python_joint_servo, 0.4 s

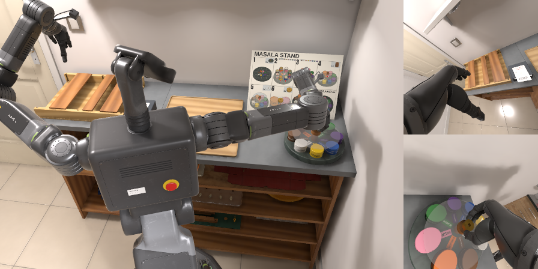R joints 40 88 -50 73 66 -107 137, 234 -710 110, 0 0 -100, -90 -43 0, 24, tips 14 27 124, 24 66 125, 6 65 124, -10 43 56, -22 42 51. L joints 112 45 -65 90 79 -102 41, 493 243 465, 0 0 -100, -100 2 0, 96, tips 15 12 123, 21 -106 124, 4 -106 125, -13 -107 122, -28 -104 102. Torso joints 342. Base. Camera -759 -54 1053, 74 -12 -66, -20 -98 -5
right.servo_j([0.695, 1.531, -0.865, 1.268, 1.160, -1.876, 2.392])
right.gripper.move(0.024)
right.move_thumb(0.014, 0.027, 0.124)
right.move_index(0.024, 0.066, 0.125)
right.move_middle(0.006, 0.065, 0.124)
right.move_ring(-0.010, 0.043, 0.056)
right.move_little(-0.022, 0.042, 0.051)
left.servo_j([1.947, 0.783, -1.138, 1.573, 1.375, -1.786, 0.710])
left.gripper.move(0.096)
left.move_thumb(0.015, 0.012, 0.123)
left.move_index(0.021, -0.106, 0.124)
left.move_middle(0.004, -0.106, 0.125)
left.move_ring(-0.013, -0.107, 0.122)
left.move_little(-0.028, -0.104, 0.102)
torso.move(0.342)
base.move(0.000, 0.000, 0.000)

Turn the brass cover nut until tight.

right.servo_j([0.643, 1.668, -0.942, 1.471, 1.154, -1.646, 2.211])
right.gripper.move(0.031)
right.move_thumb(0.014, 0.023, 0.124)
right.move_index(0.024, 0.071, 0.125)
right.move_middle(0.006, 0.069, 0.125)
right.move_little(-0.021, 0.041, 0.051)
left.servo_j([1.947, 0.785, -1.137, 1.574, 1.375, -1.786, 0.709])
